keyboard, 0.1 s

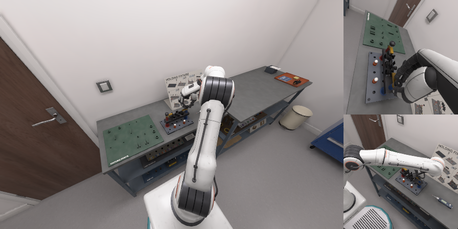R 121 587 693, 0 100 0, -100 0 5, 22, tips 22 43 177, 34 85 178, 9 87 178, -14 57 94, -30 55 84. Base. Head -28 45. Camera 745, 0 70 71, 100 0 0

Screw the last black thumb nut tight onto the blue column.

> e6 x16 thumb 1 7 -1 index 0 -1 -1 middle 0 -3 -1 ring 0 0 -2 little 1 0 -2
